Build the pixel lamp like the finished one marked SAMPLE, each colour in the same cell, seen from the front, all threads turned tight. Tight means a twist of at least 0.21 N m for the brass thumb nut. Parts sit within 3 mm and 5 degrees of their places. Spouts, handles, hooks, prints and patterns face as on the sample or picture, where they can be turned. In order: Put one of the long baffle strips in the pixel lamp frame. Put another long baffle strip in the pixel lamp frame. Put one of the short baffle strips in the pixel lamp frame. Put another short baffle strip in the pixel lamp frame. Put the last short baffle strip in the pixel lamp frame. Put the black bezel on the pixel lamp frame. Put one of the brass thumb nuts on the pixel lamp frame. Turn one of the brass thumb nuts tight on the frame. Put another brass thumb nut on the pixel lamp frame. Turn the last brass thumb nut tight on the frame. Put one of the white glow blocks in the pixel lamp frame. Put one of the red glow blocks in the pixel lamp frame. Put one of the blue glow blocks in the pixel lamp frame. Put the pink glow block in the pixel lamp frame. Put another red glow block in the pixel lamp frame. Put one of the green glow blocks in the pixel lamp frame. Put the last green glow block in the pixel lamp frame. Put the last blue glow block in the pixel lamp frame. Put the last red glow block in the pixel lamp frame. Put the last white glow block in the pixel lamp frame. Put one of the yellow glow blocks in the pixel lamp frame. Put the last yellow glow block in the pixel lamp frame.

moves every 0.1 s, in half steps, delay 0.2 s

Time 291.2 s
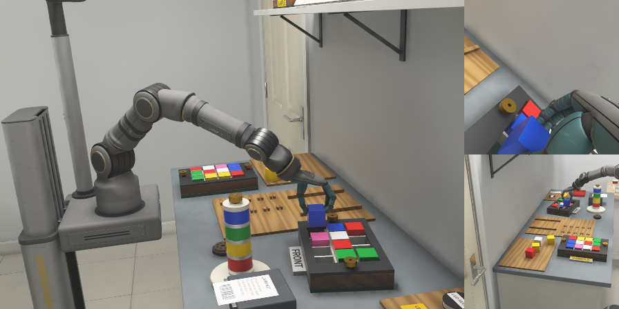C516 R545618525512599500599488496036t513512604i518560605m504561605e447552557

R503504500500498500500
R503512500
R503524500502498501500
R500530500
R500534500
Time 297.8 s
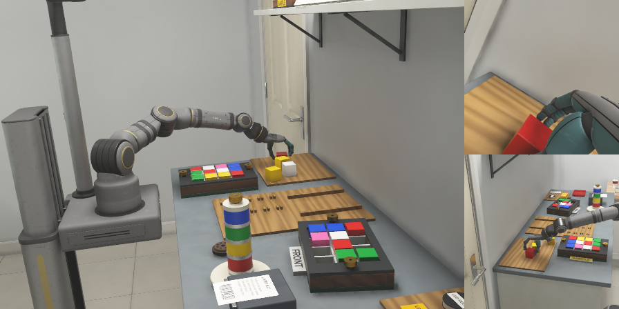C516 R539634696524594523597476496049t513508605i518570605m504569605e436582644

Rt500504500i500495500m500495500
Rt500504500i500495500m500495500
Rt500499500i500495500m500497500
Rt500503500i500498500m500499500
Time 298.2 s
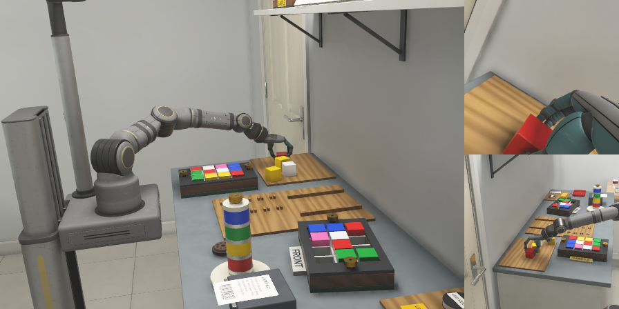C516 R539634696524594523597476496040t513511605i518564606m504563606e436582644

Rt500510499i500496499m500498499
Rt501516498i500493499m500497499
hold
Rt501515497i500490498m500494498
hold
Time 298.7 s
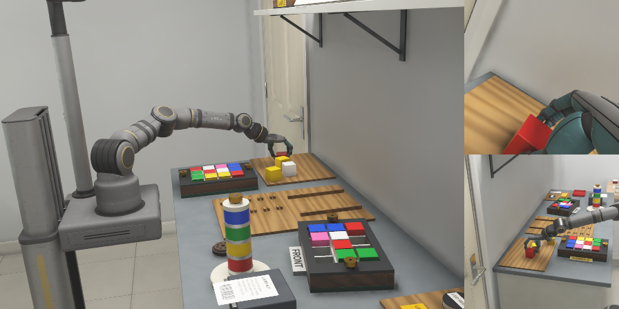C516 R539634696524594523597476496037t513513605i518563606m504563605e436582644

R501496498
R501486498m500494499
R501470498
R500440497
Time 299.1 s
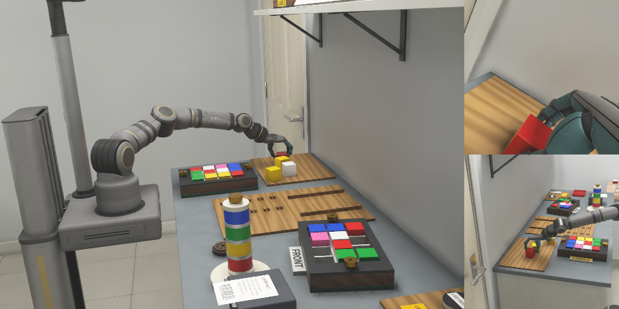C516 R539634696524594523597476496037t513513604i518562605m504562605e436582644

R498416489501504498500
R500406456501518496500
R500416416499536494500
R500442378498554493500
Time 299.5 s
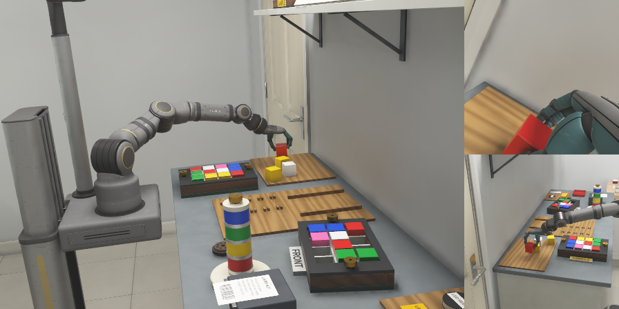C516 R539623695525594523597476495037t513513604i518562605m504562605e436578643

R500468358499562492500
R501486347497568490500
R502490342496568492500e477532518
R502490342496570492500
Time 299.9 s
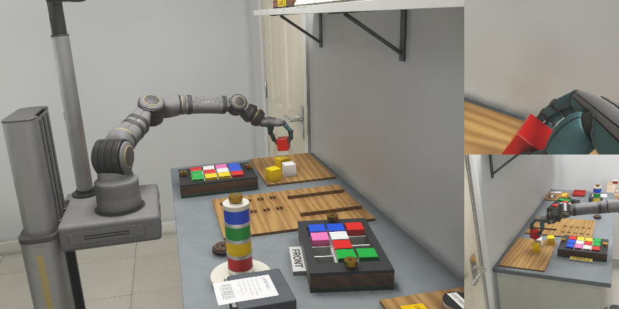C516 R540614674535593513589471466037t513513604i518562605m504562605e428572645

R504492344493570492500
R502492345493570492500
R504492346492568494500
R504492344492566494500
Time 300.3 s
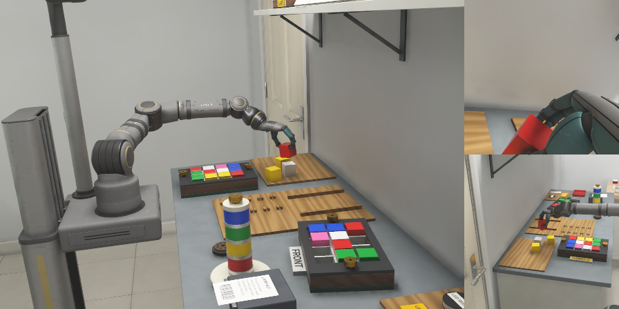C516 R540612646541591495566466433037t513513604i518562605m504562605e425578647

R506494343492564497500
R506496343494558498500
R506498343496552499500
R504498344496544499500e558512468
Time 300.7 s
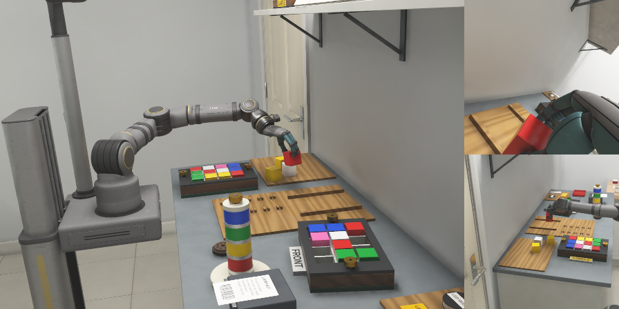C516 R541611618537589475534462414037t513513604i518562605m504562605e432582646

R504498344498538499500e558512466
R504500344500530500500
R505500342503524500500
R505502342504516501500
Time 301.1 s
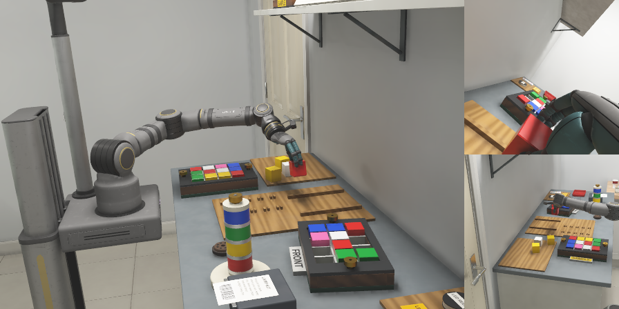C516 R542611590530589464510460409037t513513604i518562605m504562605e443584640

R505504342507512500500
R504506344507506500500
R502504342507504500500
R502504342507502500500
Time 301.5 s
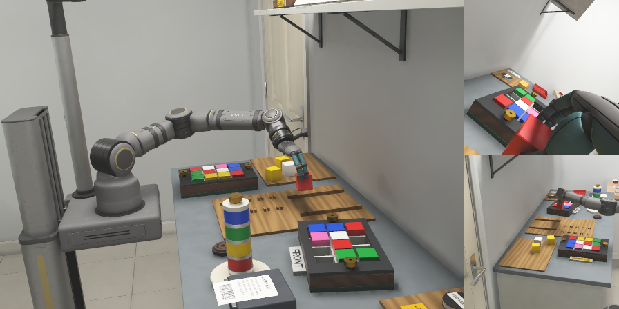C516 R542612562525590464500463407037t513513604i518562605m504562605e453582631

R503504341507502500500
R504506344507502500500e550490402
R504506344508502499500e545494392
R504506344510502500500
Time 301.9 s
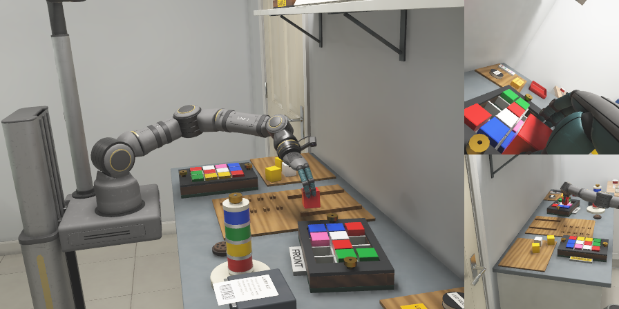C516 R543613534524592468499467405037t513513604i518562605m504562605e462578618

R504506344508502499500
R503508351507502500500
R504512366507500500500
R502522402506500499500
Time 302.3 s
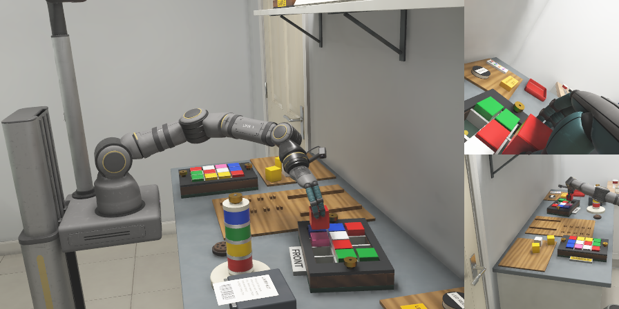C516 R543614506523593473497473404037t513513604i518562605m504562605e469578597

R501528441
R502524477
R502512494
hold
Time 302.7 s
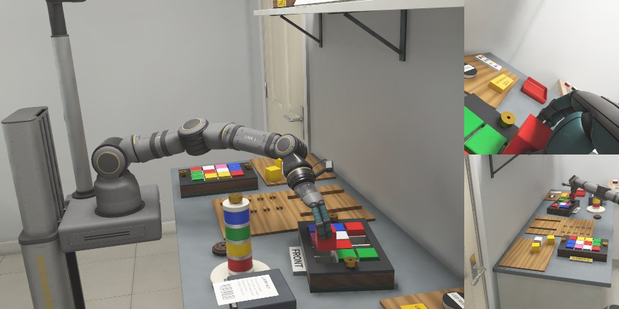C516 R543618490523594475497476403037t513513604i518562605m504562605e470581577

hold
hold
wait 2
R500498503
hold
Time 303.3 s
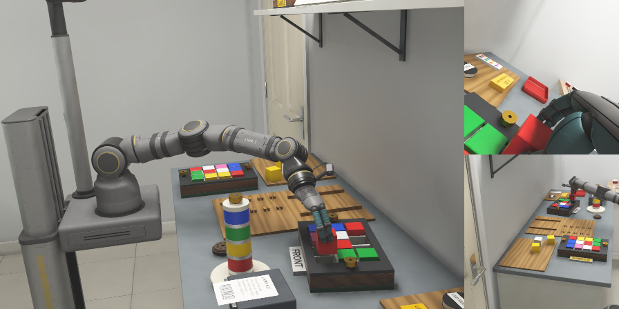C516 R544619489523594475497475403037t513513604i518562605m504562605e470582576

R500498503
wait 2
R496506502504500501500
R495512504509498502500
R495524504
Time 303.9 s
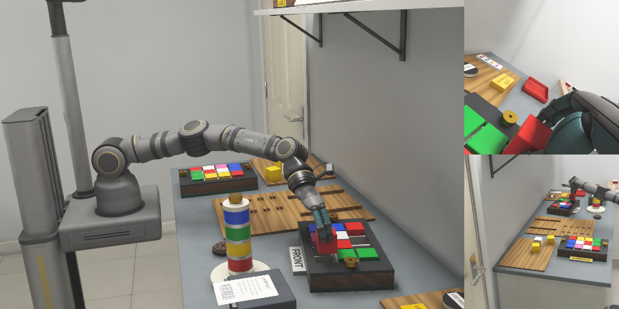C516 R544619490523594475497475403037t513513604i518562605m504562605e470582577

R496532502
R499540502
R500540500
R500538500
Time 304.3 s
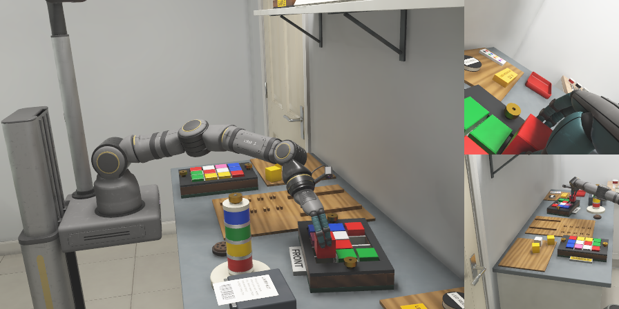C516 R543623490523595479498479402037t513513604i518562605m504562605e470582577

R498534499
R499522502
R500510500
R500500500
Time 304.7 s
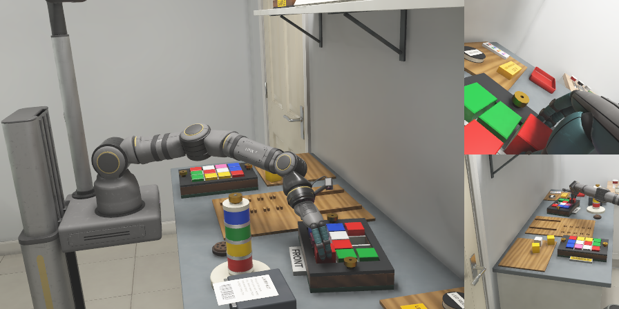C516 R543630490523595479498479402037t513513604i518562605m504562605e471585577

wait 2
Rt501508499i499495499m500497499
R500498500t501500500i500499500m500499500
Rt500499500i500501500m500501500
R500494500t500499500i500502500m500502500
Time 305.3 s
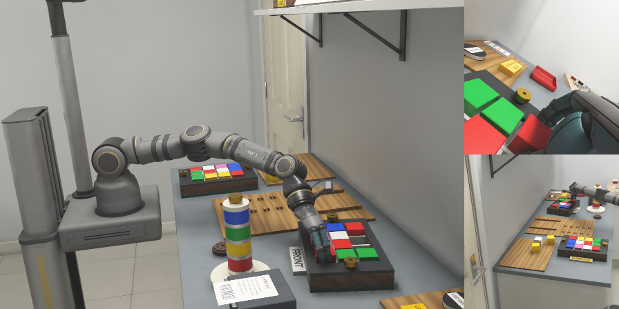C516 R543631491523595479498479402037t513512604i518562605m504562605e471586577

R500480500t500499500i500503500m500503500
R500462507502498501500t500498500i500503500m500503500
R501446533500490503500t500492500i500509500m500510500
R500440567501480506500t500491500i500511500m500512500
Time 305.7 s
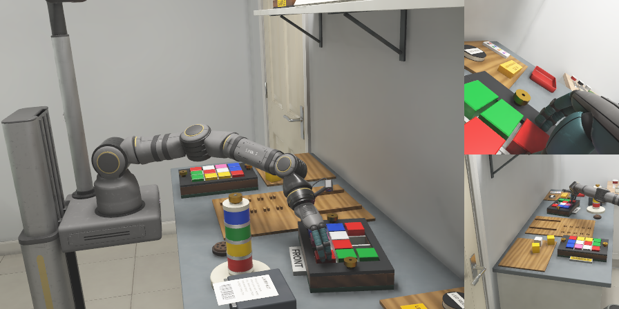C516 R543630490523595479498479402042t513510604i518565605m504565605e471585577

R500456607502470507500t500493500e486432597
R499478633504462511500e475434608
R498496648503458512500
R498500650503456512500
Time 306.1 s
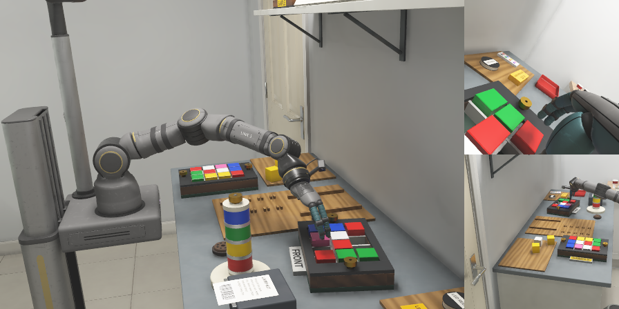C516 R543621503523596483511480403061t513502604i518576605m503576605e469576586

R500500652503456512500
R501500650503456512500
R501500650501456513500
R501502650499456512500
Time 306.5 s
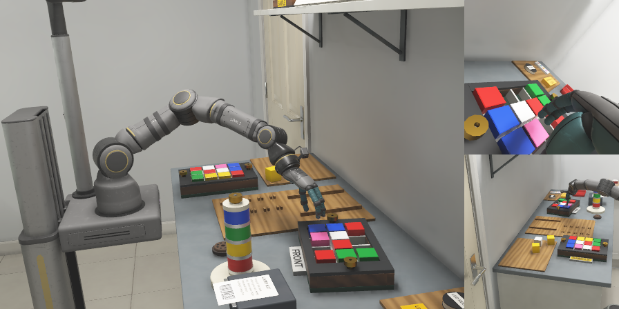C516 R543621531519598490538484409062t513501604i518576605m503577605e462565604

R500502652499456512500
R501500650499456512500
R501500650498456513500
R501500650496456512500
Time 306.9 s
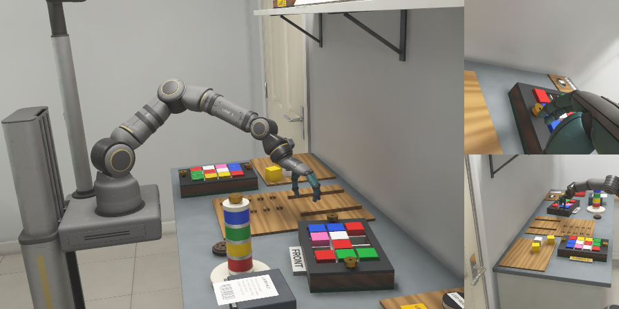C516 R543621558514599494563486423062t513501604i518576605m503577605e453557614

R500500652496456512500
R500500652497456510500
R500500652494456511500
R501500650496456509500e477506528
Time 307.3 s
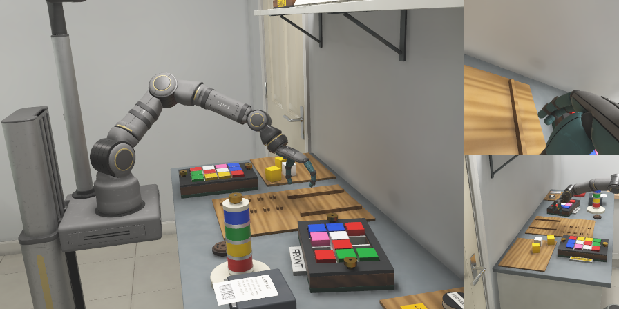C516 R543621585508599495582490443062t513501604i518576605m503577605e445553620

R501502650493456510500e481512529
R501502650493456510500
R502500653491456508500
R502500653492456507500
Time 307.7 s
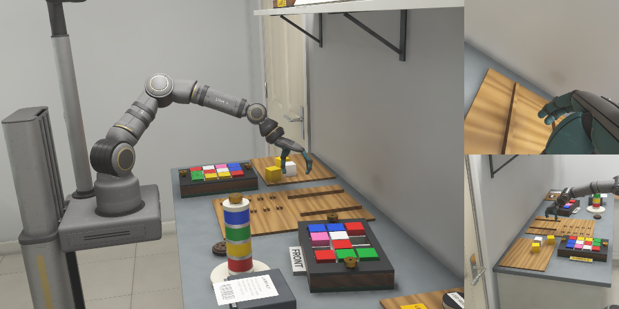C516 R543621612504600492595493468062t513501604i518576605m503577605e440554625

R500500652492456507500
R500502649492456507500
R500502642492458504500
R501506627492462504500
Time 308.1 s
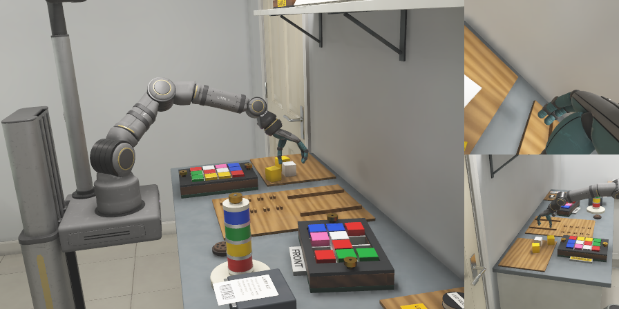C516 R543621640502599487600497495062t513501604i518576605m503577605e440557629

R500516594495472504500
R499524559496482502500
R501520526500492500500
hold
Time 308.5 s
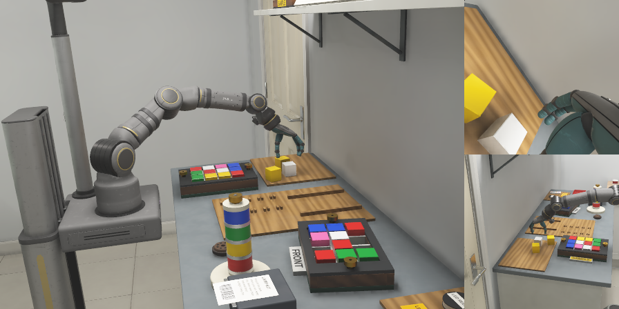C516 R542623661503598483599500517062t513501604i518576605m503577605e444565632

hold
hold
R500500497
hold
R501508498t500506500i500495500m500495500
